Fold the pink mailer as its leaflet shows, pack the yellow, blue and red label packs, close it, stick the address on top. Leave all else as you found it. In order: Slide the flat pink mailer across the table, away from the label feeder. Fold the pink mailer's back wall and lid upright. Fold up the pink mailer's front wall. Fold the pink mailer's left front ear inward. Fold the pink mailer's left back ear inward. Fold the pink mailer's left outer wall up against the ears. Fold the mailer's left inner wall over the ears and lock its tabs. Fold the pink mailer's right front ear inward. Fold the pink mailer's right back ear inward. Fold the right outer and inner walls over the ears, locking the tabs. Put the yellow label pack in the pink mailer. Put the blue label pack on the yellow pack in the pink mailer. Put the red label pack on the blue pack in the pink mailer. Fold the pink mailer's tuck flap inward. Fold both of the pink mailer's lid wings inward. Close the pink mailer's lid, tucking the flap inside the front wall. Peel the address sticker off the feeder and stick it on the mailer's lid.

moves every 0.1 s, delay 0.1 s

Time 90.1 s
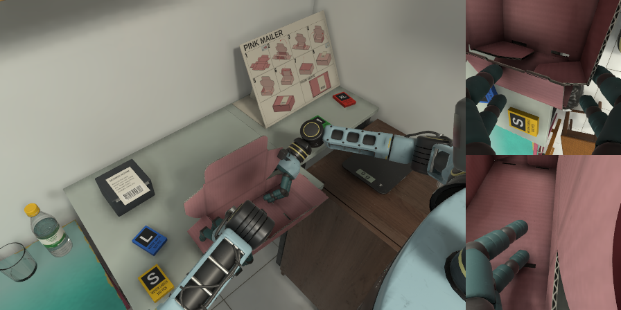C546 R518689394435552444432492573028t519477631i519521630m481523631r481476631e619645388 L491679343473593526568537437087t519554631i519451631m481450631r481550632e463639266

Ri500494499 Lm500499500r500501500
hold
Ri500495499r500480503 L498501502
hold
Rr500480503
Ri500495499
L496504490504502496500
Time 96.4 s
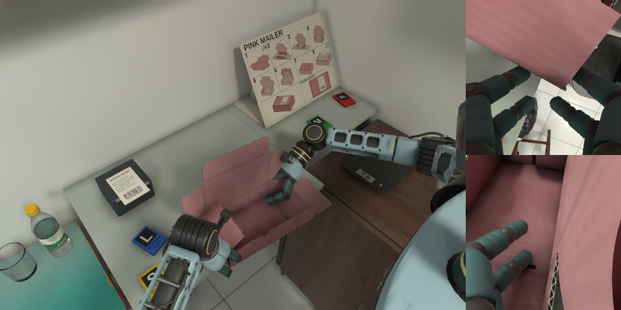C546 R519690392435552445432492573031t519477631i519524631m481523631r481480630e621645387 L488684341513595528588502452035t518533631i519482629m481486628r481512626e461639252

Ri500492499r500505500 Lt500487498i500504500m500500501r500499502
Lt500493500i500499502m500495503r500505504
Rr500504501 Lt501497500i500497502m500492503r500507503
R500513500i500491498r500503501 Lt501499500i500495502m500492503r500508503
R500515500i500490498r500502501 Lt501500500i500495501m500493502r500507502
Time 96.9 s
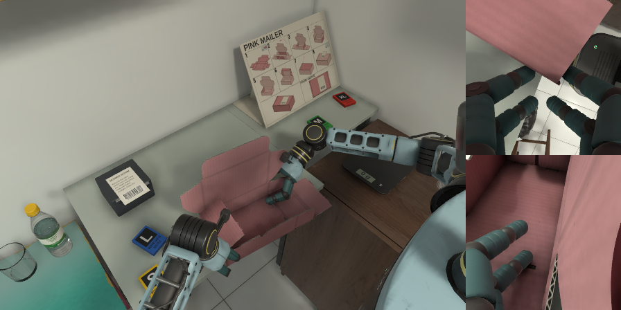C546 R519690392434552445432492573031t519477631i519525631m481523631r481480630e621645387 L488684340513595528588502452026t518526631i519484629m481485629r481512629e460639252

R500516500r500501501 Li500495501m500495502r500506502
Lt500499500i500496501m500496501
Rr500500501 Li500497501
Ri500489498r500499501 Lt500499500m500498500r500502500
Li500498500m500498500
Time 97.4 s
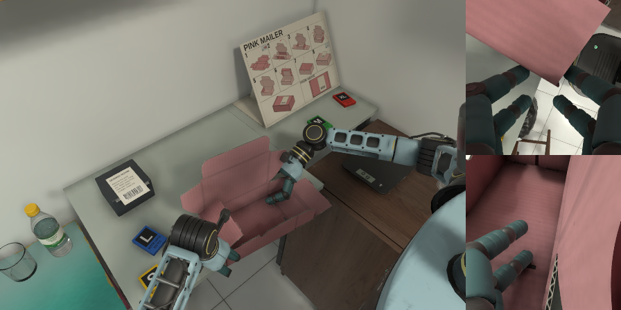C546 R519690392434552445432492573031t519477631i519524631m481523631r481480630e620645387 L488684340513595528588502452033t519527631i519478631m481479631r481519631e461639252

Rr500498502
Rr500498502
R500516500r500497502 Lt500499500i500489500m500489500
Ri500489498 Lt500499500i500486502m500486502
Rr500496503 Lt500499500i500486501m500486501
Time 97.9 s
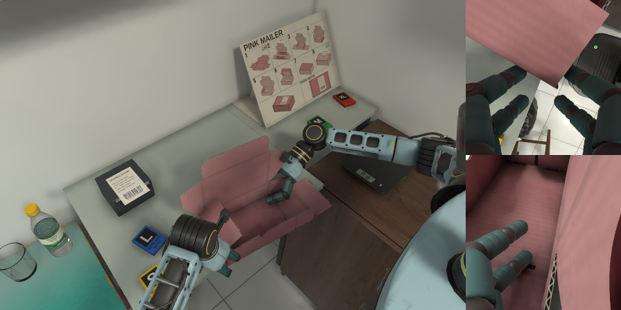C546 R519690392434551445432492573031t519477631i519524631m481523631r481480630e620645387 L488684340513595528588502452039t518528631i519473631m481473631r481520631e461639252

Ri500489497r500496503 Lt500499500i500486500m500486500
Rr500495503 Li500486499m500488500
Li500486499
Li500486498m500494501
Rr500494503 Li500488499m500495501
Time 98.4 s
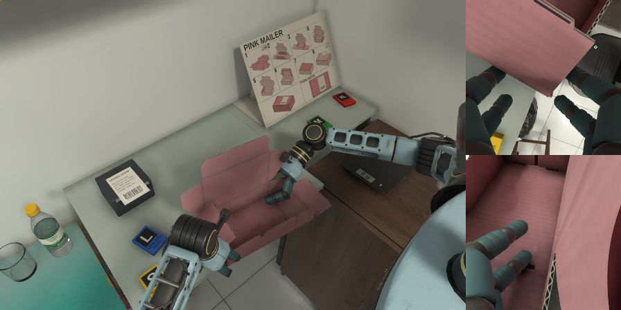C546 R519690392434551445432492573030t519477631i519523631m481523631r481479630e620645387 L488684340513595528588502452059t518528632i519453631m481456632r481520631e460639252

hold
Rr500493503
hold
Rr500492504
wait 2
Rr500491504 L499501504501507502500
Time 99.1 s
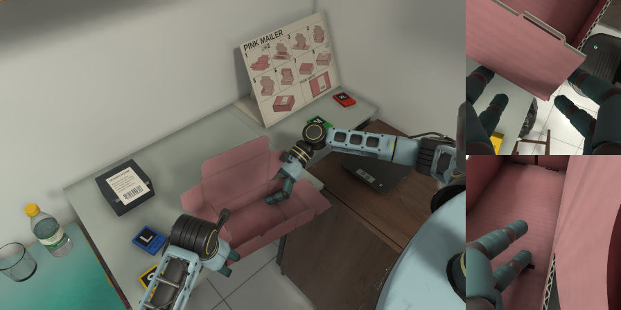C546 R519689392435552445432492573030t519477631i519523631m481523631r481479631e620645387 L488684340513595528588502452069t518528632i519443630m481451633r481520631e461639252

R501515499 L499501506503514504500
Rr500490504 L499500507505520505500
L499500508507522506500
Ri500490498r500489503 L499499507510521507500
L500499507512520508500
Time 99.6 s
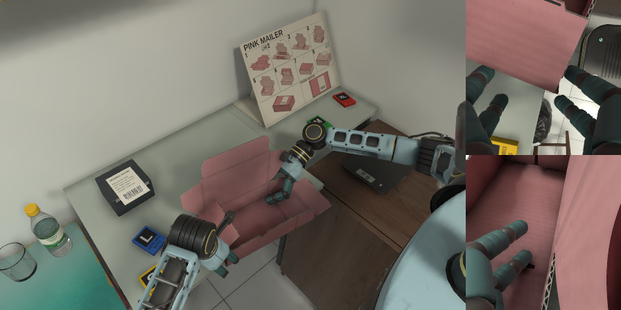C546 R519689392435552445432492573030t519477631i519523631m481523631r481479631e620645387 L487683342514594531576510436069t518528632i519443630m481451633r481520631e460639252

R500516499503499501500r500488503 L501499506514519508500
L502499506514519509500
Rr500488503 L503499506512520509500
Rr500488503 L504500507508521509500i500503503m500494500
L506500508503520511500i500505503
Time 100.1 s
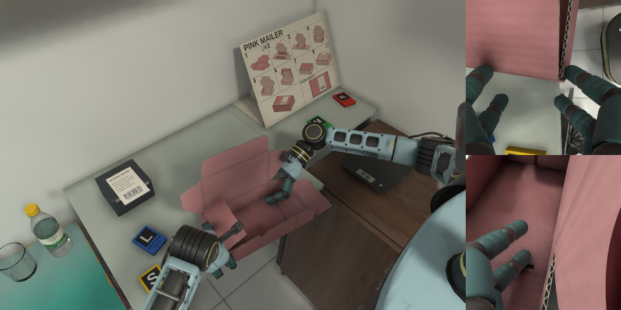C546 R519689392435552445432492573030t519477631i519523631m481523631r481478631e620645387 L488682344512589543555530422071t518528632i519442630m481451633r481520631e460638248

Rr500487503 L507500509499519513500i500505503m500494500
Ri500491498 L508500510497518515500i500505503m500494500
L508500510495518517500i500505503m500494499
Rr500487503 L510500510494518517500m500494499
Rr500486503 L511501510493518516500
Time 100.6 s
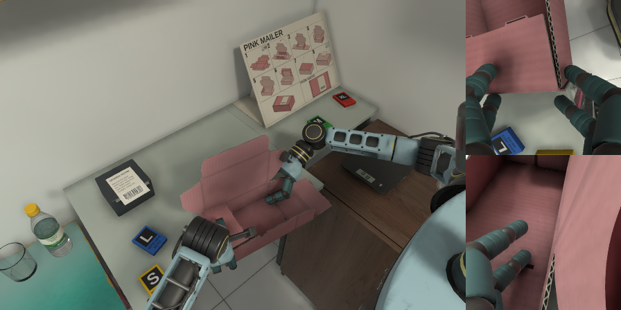C546 R519689392435552445432492573029t519477631i519522631m481523631r481478631e620645387 L490682346505592539525537410067t519528632i519446634m481442632r481520631e459637255

Ri500492497 L511503511489517513500i500488497m500495500
L509506511485514509500i500485495m500497500
L505507509480509505500i500486495m500498500
L502508508477505502500i500493498m500498500
Ri500492498r500485503 L501508507475503501500i500499500m500498500
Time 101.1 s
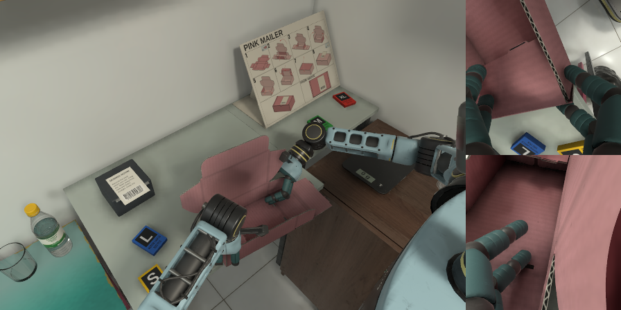C546 R519689392435552445432492573030t519477631i519523631m481523631r481478631e620645387 L493683349500597524505524403079t518528632i519433630m481435631r481520631e461635266

L500508506475501500500
L500507505481501500500
Rr500484503 L500505504
hold
Li500501500m500504501
